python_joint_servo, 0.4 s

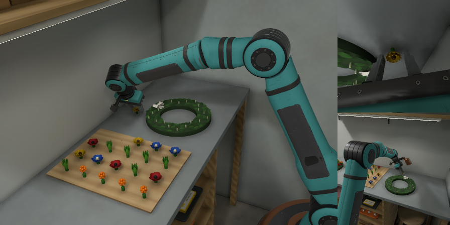R joints -13 23 88 -32 71 100, 875 67 25, 12 -49 -86, 97 24 0, 40. Camera 36 915 692, 53 -68 -51, -80 -60 -4
arm.servo_j([-0.220, 0.404, 1.537, -0.561, 1.236, 1.746])
arm.gripper.move(0.040)

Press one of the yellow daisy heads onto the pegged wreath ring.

arm.servo_j([-0.220, 0.399, 1.526, -0.558, 1.249, 1.738])
arm.gripper.move(0.046)
